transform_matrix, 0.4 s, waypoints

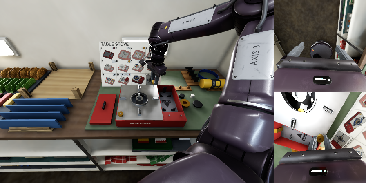R 487 -439 128, 1 0 -100, 99 -10 1, 23. L 354 448 162, 0 0 -100, 71 -71 0, 110. Base. Head -36 43. Camera 122 -49 538, 59 -43 -68, -59 -81 0
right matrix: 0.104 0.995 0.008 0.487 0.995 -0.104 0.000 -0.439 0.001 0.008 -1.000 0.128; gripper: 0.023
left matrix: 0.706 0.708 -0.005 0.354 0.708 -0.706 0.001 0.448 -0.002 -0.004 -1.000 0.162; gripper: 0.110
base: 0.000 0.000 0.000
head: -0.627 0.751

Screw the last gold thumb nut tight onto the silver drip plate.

right matrix: 0.104 0.995 0.007 0.486 0.995 -0.104 0.000 -0.439 0.001 0.006 -1.000 0.123; gripper: 0.000
left matrix: 0.706 0.708 -0.003 0.354 0.708 -0.706 0.002 0.448 -0.001 -0.004 -1.000 0.162
